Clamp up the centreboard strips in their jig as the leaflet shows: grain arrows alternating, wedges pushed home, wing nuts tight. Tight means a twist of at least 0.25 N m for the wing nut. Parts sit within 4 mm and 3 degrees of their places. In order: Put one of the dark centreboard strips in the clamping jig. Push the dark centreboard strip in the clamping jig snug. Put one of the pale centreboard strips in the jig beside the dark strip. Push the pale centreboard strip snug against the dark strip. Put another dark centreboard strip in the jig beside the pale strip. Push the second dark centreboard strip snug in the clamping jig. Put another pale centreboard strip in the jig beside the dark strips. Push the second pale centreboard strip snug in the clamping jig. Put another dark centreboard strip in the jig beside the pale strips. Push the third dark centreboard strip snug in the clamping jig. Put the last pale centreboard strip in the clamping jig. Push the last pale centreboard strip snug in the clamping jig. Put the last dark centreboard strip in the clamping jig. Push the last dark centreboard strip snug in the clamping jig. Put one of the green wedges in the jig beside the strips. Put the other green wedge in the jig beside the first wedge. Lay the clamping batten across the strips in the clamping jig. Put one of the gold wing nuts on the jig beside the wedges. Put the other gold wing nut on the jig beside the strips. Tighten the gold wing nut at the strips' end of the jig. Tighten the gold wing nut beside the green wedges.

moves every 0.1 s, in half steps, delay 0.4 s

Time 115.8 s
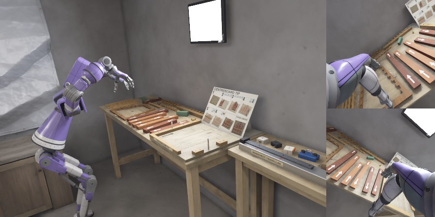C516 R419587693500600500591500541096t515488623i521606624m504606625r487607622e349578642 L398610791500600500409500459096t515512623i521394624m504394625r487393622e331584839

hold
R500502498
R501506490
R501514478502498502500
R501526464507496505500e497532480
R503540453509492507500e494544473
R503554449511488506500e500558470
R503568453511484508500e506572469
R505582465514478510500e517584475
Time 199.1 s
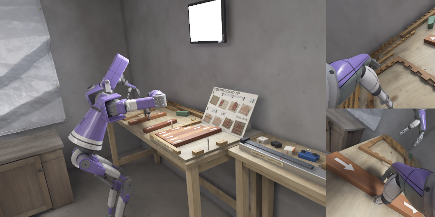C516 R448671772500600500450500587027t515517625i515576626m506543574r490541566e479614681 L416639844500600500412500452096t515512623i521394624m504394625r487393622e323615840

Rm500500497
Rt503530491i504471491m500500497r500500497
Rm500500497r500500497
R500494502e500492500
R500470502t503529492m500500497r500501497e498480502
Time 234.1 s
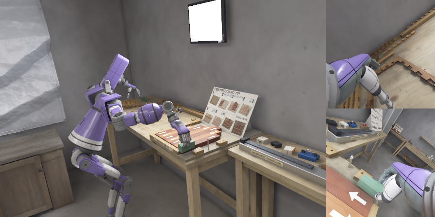C516 R510655586501600501556500417027t514526624i522568625m504569625r488570622e421620608 L416639844500600500412500452096t515512623i521394624m504394625r487393622e323616840

R527504520
R541500528
R542500528
R534500523
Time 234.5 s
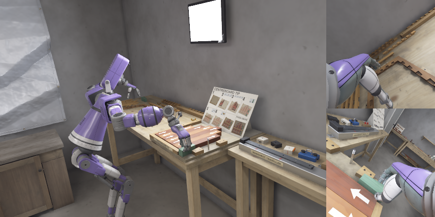C516 R511661586501600501557501418027t515526624i522568625m504569625r488569622e420620608 L416639844500600500412500452096t515512623i521394624m504394625r487393622e323616840

R522500515
R511500508500500500500t503527491i499485495
R509500509
R509502507
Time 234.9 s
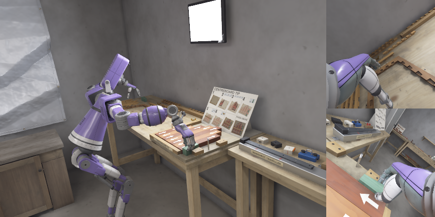C516 R517662590501600501557501418027t514526624i522568625m504569625r488570622e427619610 L416639844500600500412500452096t515512623i521394624m504394625r487393622e323616840

hold
Rt505528491i499486496
hold
hold
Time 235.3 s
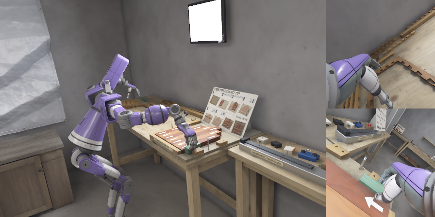C516 R520662592500600501556500417027t514525624i521567625m504569624r488570622e430619611 L416639844500600500412500452096t515512623i521394624m504394625r487393622e323616840

R509502507
R514502510
hold
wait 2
Rt507529491m500493498
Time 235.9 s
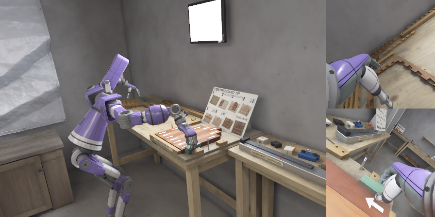C516 R520662592500600501556501417028t513525624i520567625m504569624r487569622e430619611 L415639844500600500412500452096t515512623i521394624m504394625r487393622e323616840

R509502507
hold
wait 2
Rt505522493i500489497m500495498r500496499
Rt502508498i500496499m500498499r500499500
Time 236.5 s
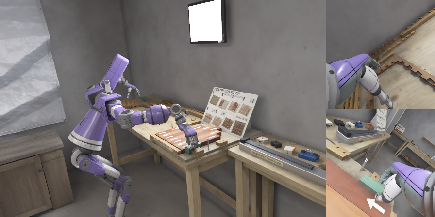C516 R521662592500600501556501417027t513525624i520567625m504569624r487569622e431619612 L415639844500600500412500452096t515512623i521394624m504394625r487393622e323616840

Rt500499500i500501500m500501500r500501500
Rt500499500r500502500
Rt501498500i500502500m500502500r500502500
Rt502498500i500502500m500503500r500503500
Rt502493500i500506500m500506500r500505500
Rt503490500i500508500m500507500r500506500
Rt503490500i500506500m500504500
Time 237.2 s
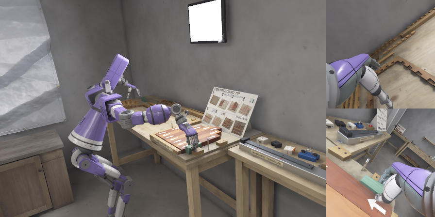C516 R522662593501600501557501418031t512523624i520569625m504570624r487571622e432619612 L416639844500600500412500452096t515512623i521394624m504394625r487393622e323616840

Rt503493500
Rm500500501
hold
Rt501500501
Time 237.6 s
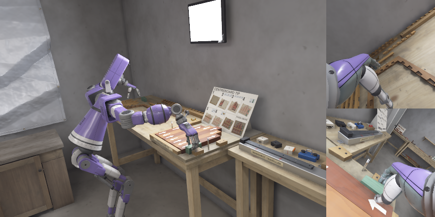C516 R522662593501600501557501418041t514519624i520574625m504575624r487576622e432619612 L416639844500600500412500452096t515512623i521394624m504394625r487393622e323616840

Rt500501501
R500496500
R500478500t500502500
R500456500t499502500
R500438500t499502500
R500430500498500500500t499502500
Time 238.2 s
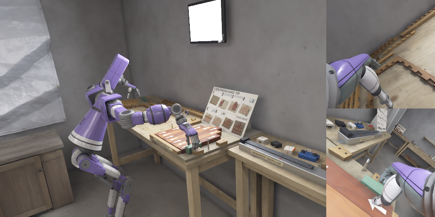C516 R522662593501600501557501418049t516513625i520577625m504577625r487578622e432619612 L416639844500600500412500452096t515512623i521394624m504394625r487393622e323616840

R502442500
R500462500498500502500
R500482500
hold
